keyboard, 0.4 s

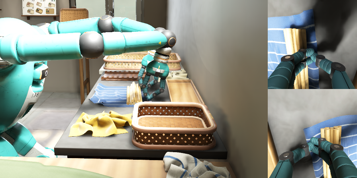R 65 363 1169, -26 97 1, -97 -26 4, 0, tips 0 -4 144, 12 3 146, -12 3 146. L 51 366 1317, -26 97 1, 97 26 -5, 0, tips 0 4 145, 12 -4 146, -12 -4 146. Base. Camera 391, 0 27 96, 100 0 0

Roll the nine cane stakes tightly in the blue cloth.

R> f10 thumb 0 10 -4 index 0 -8 -3 middle 0 -9 -3 L> f10 thumb 0 -6 -2 index 0 4 -1 middle 0 5 -1
